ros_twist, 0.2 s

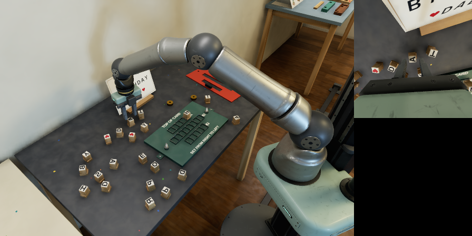R 485 -479 47, 0 1 -100, -95 -30 0, 34. Base. Camera 594 367 786, -26 -69 -68, -93 36 0

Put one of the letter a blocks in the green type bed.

twist: {linear: {x: 0.000, y: 0.000, z: -0.010}, angular: {x: 0.00, y: 0.00, z: 0.00}}
gripper: {position: 0.034}
cmd_vel: {linear: {x: 0.000, y: 0.000}, angular: {z: 0.00}}
